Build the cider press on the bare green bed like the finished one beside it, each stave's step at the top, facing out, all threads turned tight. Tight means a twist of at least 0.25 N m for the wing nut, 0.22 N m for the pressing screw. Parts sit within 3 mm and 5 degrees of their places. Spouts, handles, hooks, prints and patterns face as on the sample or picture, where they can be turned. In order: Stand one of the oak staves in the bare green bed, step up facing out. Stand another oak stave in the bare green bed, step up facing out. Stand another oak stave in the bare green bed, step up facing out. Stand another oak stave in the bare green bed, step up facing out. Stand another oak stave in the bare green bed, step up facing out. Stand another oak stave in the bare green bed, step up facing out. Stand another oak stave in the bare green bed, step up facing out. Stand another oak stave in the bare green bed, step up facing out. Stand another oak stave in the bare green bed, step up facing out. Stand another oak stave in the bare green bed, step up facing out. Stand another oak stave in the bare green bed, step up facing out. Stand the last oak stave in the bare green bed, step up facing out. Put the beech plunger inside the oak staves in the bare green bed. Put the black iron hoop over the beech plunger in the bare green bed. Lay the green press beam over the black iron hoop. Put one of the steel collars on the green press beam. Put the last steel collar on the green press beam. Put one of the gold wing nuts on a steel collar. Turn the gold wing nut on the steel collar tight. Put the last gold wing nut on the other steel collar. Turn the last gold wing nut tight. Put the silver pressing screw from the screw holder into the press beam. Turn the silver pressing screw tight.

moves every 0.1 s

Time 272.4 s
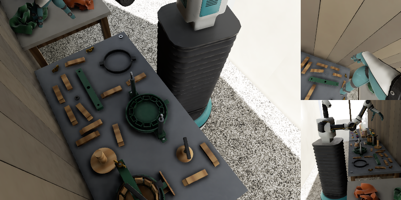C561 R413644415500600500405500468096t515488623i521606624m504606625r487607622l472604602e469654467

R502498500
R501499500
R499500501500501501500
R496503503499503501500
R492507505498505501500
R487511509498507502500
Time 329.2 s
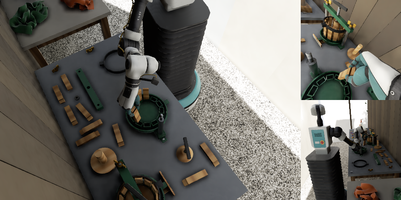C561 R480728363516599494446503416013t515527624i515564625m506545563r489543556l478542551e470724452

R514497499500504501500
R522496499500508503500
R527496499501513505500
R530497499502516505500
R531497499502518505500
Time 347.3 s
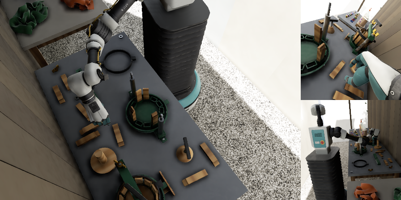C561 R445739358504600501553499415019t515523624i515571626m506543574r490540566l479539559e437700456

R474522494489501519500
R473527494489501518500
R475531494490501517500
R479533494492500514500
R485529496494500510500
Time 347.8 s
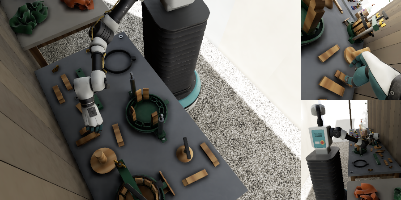C561 R431753354476596485552500415019t515523624i515571626m506543574r490540566l479539559e439707460

R490522498497500506500
R495514500
R498508500499501501500
hold
hold
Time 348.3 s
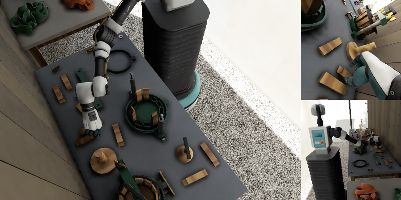C561 R428761352471594483551500414019t515523624i515571626m506543574r490540566l479539559e442710459

R501498502
hold
hold
R500503501
R500509501
R500514500
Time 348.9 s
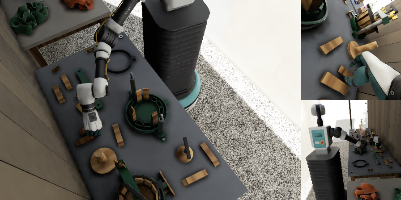C561 R428764352471594482551500414019t515523624i515571626m506543574r490540566l479539559e443711459

R499514500
R499512500
R500510501
R500506502
hold
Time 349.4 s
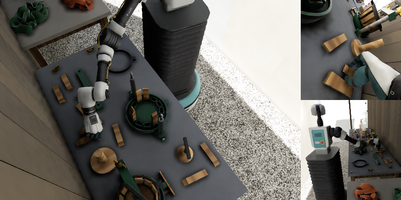C561 R427770352471594482551500414019t515523624i515571626m506543574r490540566l479539559e447713457

hold
R501497501t500505500i500493499
hold
Ri500494500
R501498502t500501500i500499500
R501496502m500501499
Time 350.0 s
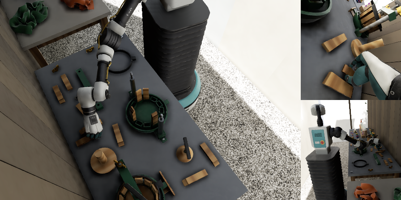C561 R427770352471594482551500414014t515526624i515566626m506543574r490540566l479539559e447713457

R499490501m500500498r500500499l500500499
R497482500t500503499i500497499m500500498
R493474497
R490469495r500500499
R487468493l501500499
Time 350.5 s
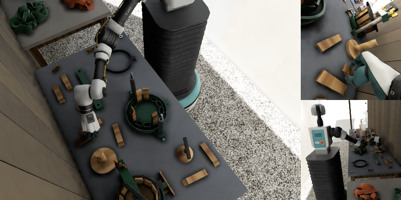C561 R425762351471594482551500414014t515526624i515566625m506543572r491540564l478539558e444710456

R484471492
R484477492
R486483493
R492490496
hold
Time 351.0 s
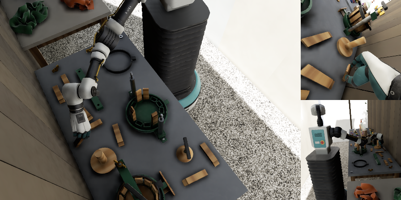C561 R418753346471594482551500414014t515526624i515566625m506543572r491540564l479539558e446703449

hold
hold
Rt501507499i501494499m500500499
R502496503t501511498i502490498m500500497r499501498l500501498
R505491504501499500500t501514497i502487497r500500497
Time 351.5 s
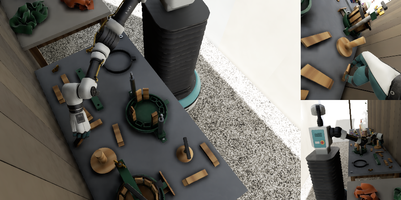C561 R418752346471594483551500414012t515527624i515565625m506543570r490540563l479540557e446703449

R510485506501498499500i502487496m500500497l500500498
R522480509503495496500m500500497r500500497l500500498
R534479512506491493500m500500497l500501498
R544479512509489490500m500500497r500500497l500501498
R548480510510487489500
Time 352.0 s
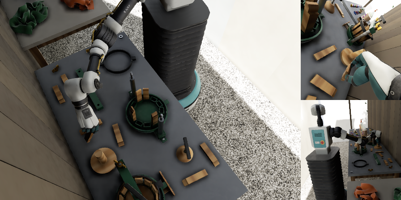C561 R432744350482598488561502421012t515527624i516565625m507544566r490540559l478541553e443702451

R550481507510487489500m500500497r500501498l500501498
R550482505510487489500
R550482504511488489500
R550482504512488489500m500501499r499501499l500500499
R549482505512488489500
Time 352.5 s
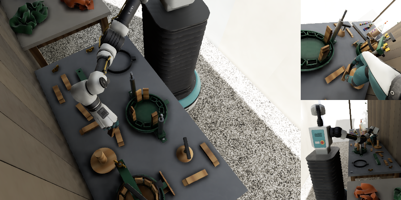C561 R456737353500600504577503436012t515527624i516565625m507544563r490542557l478542552e453700442

R549483506512488489500
R547484509512489490500t502513497r500501499
R545486511512489490500
R540490515511491491500
R533494516509493492500
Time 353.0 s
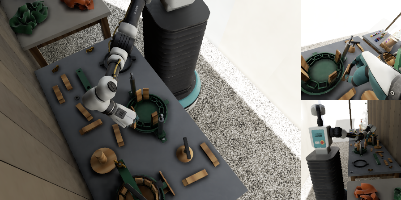C561 R478731358514596524587500451013t515527624i516565625m507544563r490542556l478542551e467695432

R521499516506496495500
R513502513
R506504509
R503503505501500500500
R502501503
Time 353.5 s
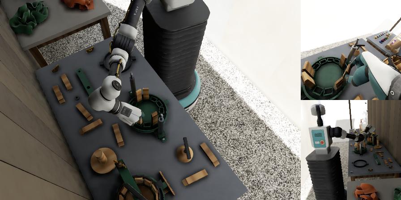C561 R483733362516594529589499453013t516527624i516565625m507544563r490542556l478542551e466699434

hold
hold
hold
R500501502
R500504502501501501500
R501506502
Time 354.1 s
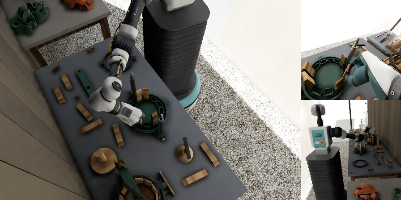C561 R483734362516594530588500453013t516527624i516565625m507544563r490542556l478542551e467699434

R501506502
R501505502
R500505502
R501506502
R500508502
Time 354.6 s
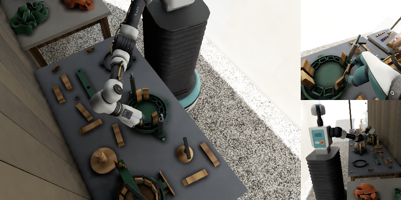C561 R483737362516594530588500453013t516527624i516565625m507544563r490542556l478542551e468700434

R501509502
R501508502
R501505502
hold
hold
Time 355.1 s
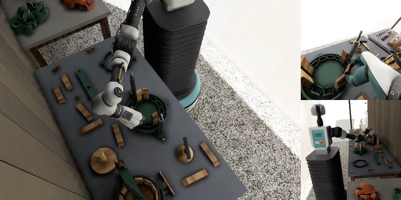C561 R483741362516594530588500453013t516527624i516564625m507544563r490542556l478542551e468700434

hold
Rt500510498i501491498
Rt500503499i500497499
Rt500499500i500501500
Rt500497500i500503500
Rt500497500i500503500
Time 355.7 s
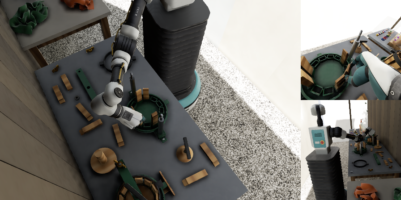C561 R483742362516594530588500453016t516525624i515566625m507544563r490542556l478542551e468701434

hold
R501497502
Ri500501500m500500501r500500501l500500501
R500496501
R499490498m500500502r500499501l500499501
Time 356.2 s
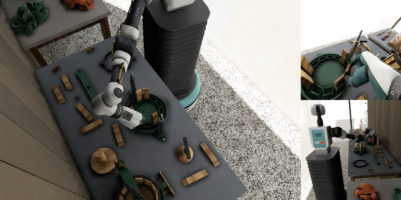C561 R483742362516594530588500453019t516523624i515569625m507544564r490542557l478542552e468700434

R497482495i500501500m500499504r500499502l501498502
R492476492499501501500m500500506r500500504l500499503
R486475491498502502500t500498500i500503500m500499507r500499504l500500504
R473481494493505504500i500503500m500500506r500500502l501499503
R461490499489508507500m500500502r500498504l501500502
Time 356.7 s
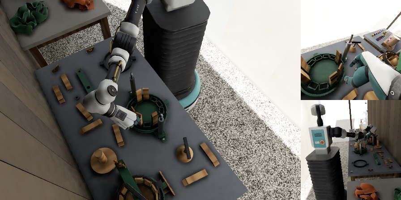C561 R475733357514596524586501449021t515521624i515572625m507543572r490541561l478540556e469692430

R452500504486511509500m500500502l501500502
R452504506485511510500r500499503l500500502
R454508506485511510500r500500502
R456509506486511511500l500500501
R455512506486512512500
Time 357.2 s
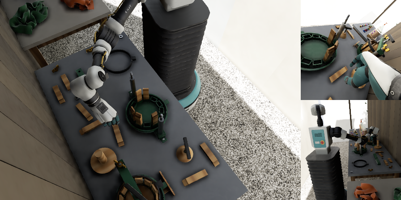C561 R451737357499600500575501434022t515521624i515572625m507543574r490540565l478540559e446701448

R455514506487512512500l501500501
R456517506487511512500
R456519506488511513500
R456525506488511514500
R457529505489511514500l500499500
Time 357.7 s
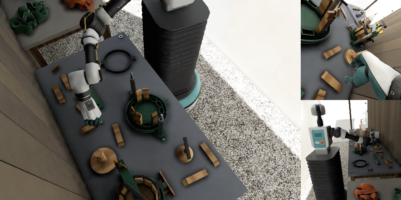C561 R429747359476595482561500421022t515521624i515572625m507543574r490540566l479540559e429696464

R462532504491510512500
R469531503493508510500
R480525502495505506500
R489518501
R495511500499501502500
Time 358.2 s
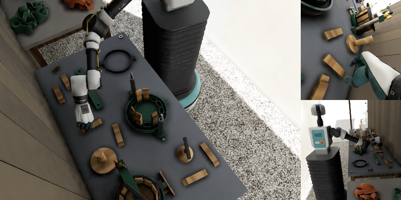C561 R416760359463590477553500415022t515521624i515572625m507543574r490540566l479539559e430702469

R499506500
R500501501
hold
hold
hold
R500503501
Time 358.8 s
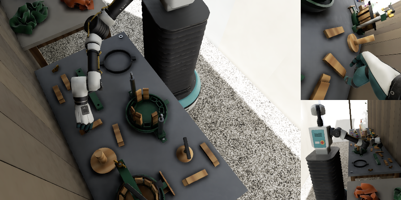C561 R416761359462590477553500415022t515521624i515572625m507543574r490540566l479539559e432704468

R499509501
R498514500
R498514500
R499513500
R499510501
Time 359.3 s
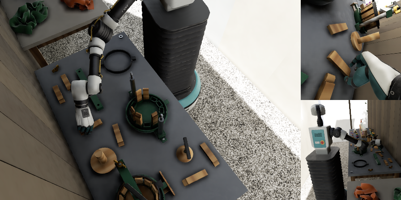C561 R415768359463590477553500415022t515521624i515572625m507543574r490540566l479539559e436709466

R500505501
hold
hold
Rt500505500i500496500
hold
hold
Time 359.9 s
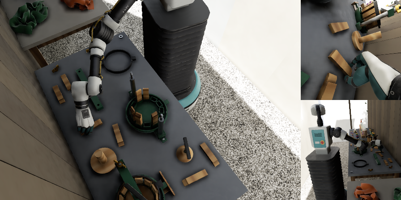C561 R414770358462590477553500415017t516524624i515570625m507543574r490540566l479539559e437710466

Rt500504500i500496500
Rt499504500
Ri499496500
Rt500501500i500499500
Rm500500499r500501499l500500499
R501497501500500499500
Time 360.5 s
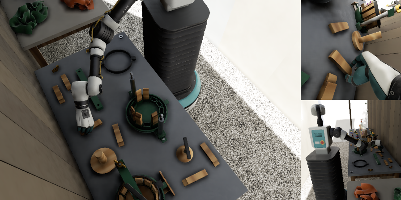C561 R414770358462590477553500415014t515527625i515568626m507543573r490540565l479539559e437710466

R501494501501500497500t500503499i500497499
R501489502503500495500m500500499r500500499
R502481503505500492500
R505474504507500488500i500498500l500501499
R508471505509500485500
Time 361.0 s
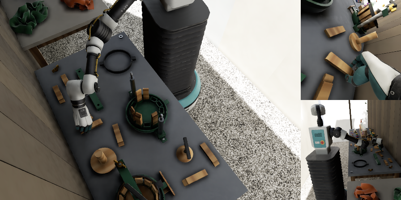C561 R415764359472594482553500415013t515527624i515567625m507543572r490540564l478539558e435705464

R511471507510500484500
R514473509510500484500
R515475511510500484500
R517478512510500484500
R517482512509500485500
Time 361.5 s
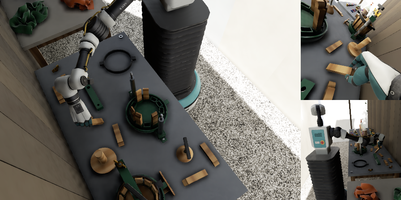C561 R422753363498600499553500415013t515527624i515568626m507543572r490540564l478540557e434697459

R515488511507500489500
R510492509505500492500
R507495505
R503496503
hold
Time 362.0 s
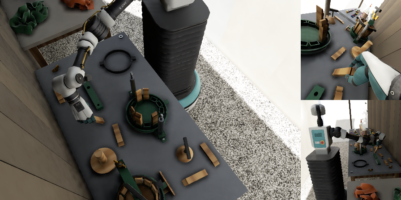C561 R427750366511599506553500415013t515527624i515568626m507543572r490540564l478540557e433696458

hold
R501498502
Rt501506499i501493498
Rt501510498i501489497m500500497r500501498l501500498
R502493501t502513497i502486496r500500497
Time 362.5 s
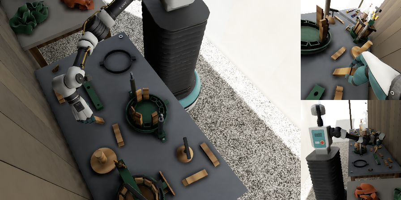C561 R427750366510599506553500415012t515528624i515566625m507543570r490541563l479540556e433696458

R503485500i502487497m500500497r500500497l501501498
R507473495t501513497m500500497r500500497l500501498
R513463489m500500497r500500497l500500498
R522457483500501501500m500500497l500500498
R530455480499502502500m500500497r500501497l500501498
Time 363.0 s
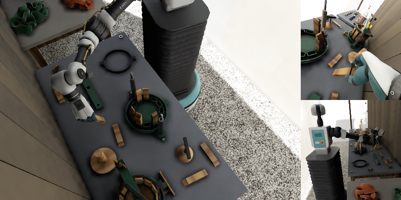C561 R433736361510599506552500415012t515528624i515566625m507543566r490540559l479540553e435694455

R536457481498504503500
R540459483498505503500
R543461487498506503500m500501498r499501499l500501499
R547463491498507504500
R549466496498509504500
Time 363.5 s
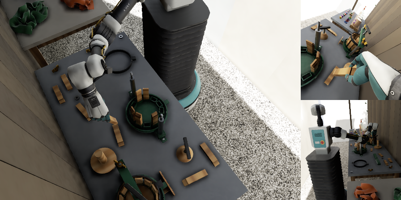C561 R453718353504600502544500410012t515528624i515566625m507544563r490542557l478542551e443697448

R552469500498510505500
R553471504497511505500
R555475508497512506500
R554478512498514506500
R552482515499515507500
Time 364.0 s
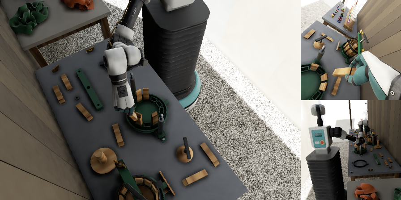C561 R475707355496600498527499404012t515528624i515566625m507544563r490542556l478542551e460707441

R549486516499515507500
R546491517499515507500
R542495518499515507500
R539499518499515507500
R536504518500516507500
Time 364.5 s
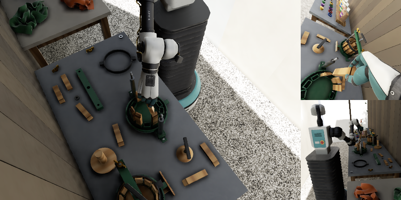C561 R498703364485599498499498400012t515528624i515566625m507544563r490542556l478542551e495715438

R534508517501517507500
R532513517501519508500
R528518515501519508500
R522527511502519508500
R515535507502519508500
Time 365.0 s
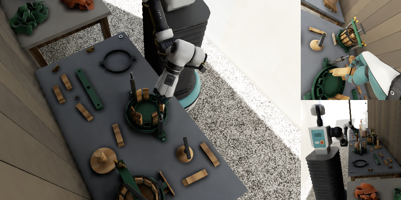C561 R511712370474596507468498405012t515528624i515566625m507544563r490542556l478542551e520719446

R508541503502518507500
R502543500502514505500
R497538499501508503500
R496529500500504501500
R496517501
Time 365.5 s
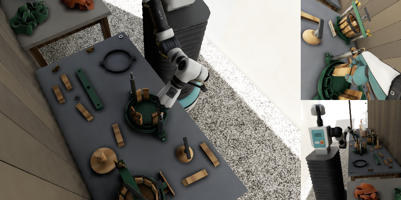C561 R511731370470594514452498412012t515528624i515566625m507544563r490542556l478542551e522724452

R498509502
R499505502
hold
hold
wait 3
R500501501501499500500
